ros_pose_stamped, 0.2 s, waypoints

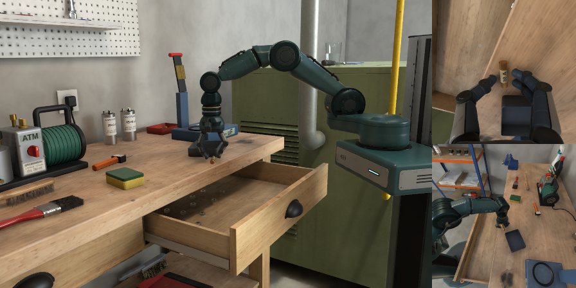R 513 -208 906, 0 0 -100, 96 -27 0, 23, tips 0 -19 122, 10 18 123, -10 19 123. Camera 700 931 1203, -17 -96 -22, -98 18 -2
pose: {position: {x: 0.5135, y: -0.2083, z: 0.9062}, orientation: {x: -0.797, y: -0.604, z: 0.001, w: 0.000}}
gripper: {position: 0.0230}
thumb: {thumb_x: 0.0000, thumb_y: -0.0188, thumb_z: 0.1219}
index: {index_x: 0.0097, index_y: 0.0183, index_z: 0.1229}
middle: {middle_x: -0.0097, middle_y: 0.0190, middle_z: 0.1229}

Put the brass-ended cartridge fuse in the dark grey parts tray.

pose: {position: {x: 0.5131, y: -0.2095, z: 0.8945}, orientation: {x: -0.797, y: -0.604, z: 0.000, w: 0.000}}
gripper: {position: 0.0237}
thumb: {thumb_x: 0.0000, thumb_y: -0.0198, thumb_z: 0.1219}
index: {index_x: 0.0097, index_y: 0.0188, index_z: 0.1239}
middle: {middle_x: -0.0097, middle_y: 0.0184, middle_z: 0.1230}
